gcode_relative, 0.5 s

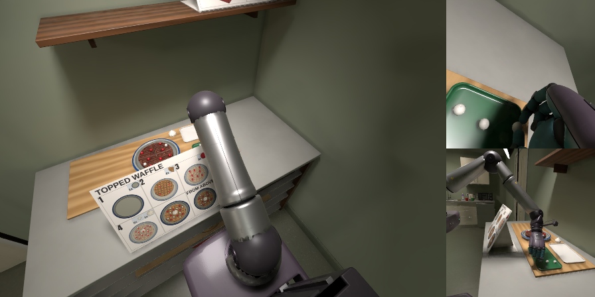R 578 -222 44, 1 0 -100, -30 -95 0, 2, tips 18 33 106, 18 58 108, 7 43 68, -10 40 61, -21 39 55. Base. Camera 11 115 808, 56 -32 -76, -49 -87 0

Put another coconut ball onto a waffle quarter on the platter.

G91 G1 X17.8 Y83.4 Z15.4 A-0.1 B0.6 C8.5 S0.0
M100 (middle) 0.0 1.0 -0.6
M100 (little) -0.3 1.1 -1.7
